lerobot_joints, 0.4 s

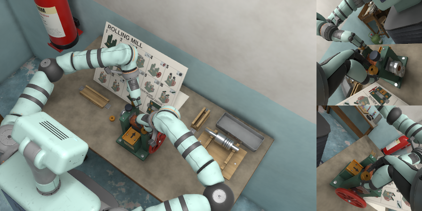R joints 93 64 -66 115 128 -68 2, 433 -57 190, 0 0 -100, 5 100 0, 16, tips 13 19 104, 13 59 105, 5 36 62. L joints 93 44 -60 79 154 -103 -32, 507 46 191, 0 0 -100, 51 86 0, 17, tips 13 -19 104, 13 -60 105, 5 -36 63. Torso joints 199. Base. Camera 17 -444 1335, 40 31 -86, 60 -80 -1
{"right_j1.pos": 93.3, "right_j2.pos": 63.6, "right_j3.pos": -65.5, "right_j4.pos": 115.5, "right_j5.pos": 127.9, "right_j6.pos": -68.0, "right_j7.pos": 2.0, "right_grip.pos": 20, "right_thumb_x.pos": 13.0, "right_thumb_y.pos": 18.8, "right_thumb_z.pos": 104.3, "right_index_x.pos": 13.1, "right_index_y.pos": 59.1, "right_index_z.pos": 105.3, "right_middle_x.pos": 5.2, "right_middle_y.pos": 36.3, "right_middle_z.pos": 62.3, "left_j1.pos": 92.8, "left_j2.pos": 43.7, "left_j3.pos": -59.7, "left_j4.pos": 78.6, "left_j5.pos": 154.0, "left_j6.pos": -103.2, "left_j7.pos": -32.4, "left_grip.pos": 21, "left_thumb_x.pos": 12.9, "left_thumb_y.pos": -18.9, "left_thumb_z.pos": 104.4, "left_index_x.pos": 12.9, "left_index_y.pos": -60.1, "left_index_z.pos": 105.2, "left_middle_x.pos": 5.1, "left_middle_y.pos": -36.3, "left_middle_z.pos": 62.6, "t1.pos": 199.0, "forward.pos": 0.0, "left.pos": 0.0, "turn_left.pos": 0.0}

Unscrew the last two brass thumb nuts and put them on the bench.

{"right_j1.pos": 101.1, "right_j2.pos": 67.2, "right_j3.pos": -73.7, "right_j4.pos": 125.5, "right_j5.pos": 103.9, "right_j6.pos": -62.6, "right_j7.pos": 46.1, "right_grip.pos": 21, "right_thumb_x.pos": 12.7, "right_thumb_y.pos": 19.0, "right_thumb_z.pos": 104.3, "right_index_x.pos": 12.9, "right_index_y.pos": 59.3, "right_index_z.pos": 105.4, "right_middle_x.pos": 5.2, "right_middle_y.pos": 36.4, "right_middle_z.pos": 61.6, "left_j1.pos": 92.7, "left_j2.pos": 43.7, "left_j3.pos": -59.7, "left_j4.pos": 78.5, "left_j5.pos": 154.0, "left_j6.pos": -103.2, "left_j7.pos": -32.4, "left_grip.pos": 20, "left_thumb_x.pos": 12.8, "left_thumb_y.pos": -18.9, "left_thumb_z.pos": 104.4, "left_index_x.pos": 12.8, "left_index_y.pos": -59.8, "left_index_z.pos": 105.3, "left_middle_x.pos": 5.0, "left_middle_y.pos": -36.4, "left_middle_z.pos": 61.9, "t1.pos": 199.1, "forward.pos": -0.1, "left.pos": 0.0, "turn_left.pos": 0.0}
